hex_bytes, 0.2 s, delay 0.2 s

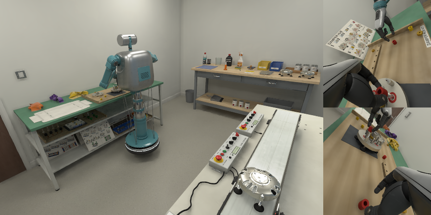R -451 666 2455, 0 100 0, -95 0 -32, 21, tips 15 22 125, 15 72 126, 6 43 74. L -614 619 2217, 0 100 0, -1 0 -100, 8, tips 15 -31 124, 16 -64 125, 7 -44 66. Base. Camera 739, -2 41 91, 100 4 0

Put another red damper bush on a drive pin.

7FF800808800800800C7E800800800800800800800800800804802803800800800FFF800800800800800800800800800800800800
